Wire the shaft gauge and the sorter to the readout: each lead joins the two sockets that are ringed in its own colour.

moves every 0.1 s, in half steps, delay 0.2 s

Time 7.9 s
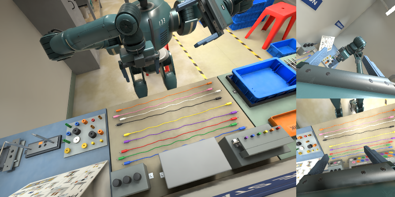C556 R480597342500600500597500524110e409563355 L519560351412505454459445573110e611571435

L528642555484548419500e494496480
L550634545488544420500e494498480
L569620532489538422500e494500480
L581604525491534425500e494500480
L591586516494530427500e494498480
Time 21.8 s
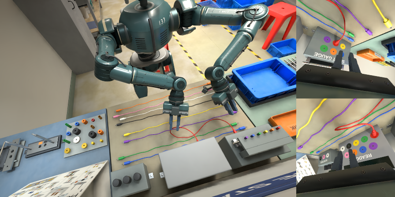C556 R505655306484572433597500476020e447585346 L581655326547572449574500567019e604590405

R376504467502554502500 L512502502500448500500
R379510461502554502500 L513510497500448500500
R384516458500552502500 L512516492500448500500
R387522453500550502500 L512524490500448500500
R391526452500550500500 L513530486500450500500
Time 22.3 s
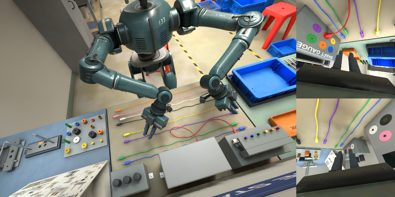C556 R473654298455573448575500434020e432584344 L584655327565572476535500594019e595591395

R398532451500550500500 L515536485500452500500
R402538452500548502500 L513542484498454500500
R415544456500540502500 L513546484498458500500
R433546466498532500500 L511548486500466500500
R458542477498524500500 L508542491500476500500
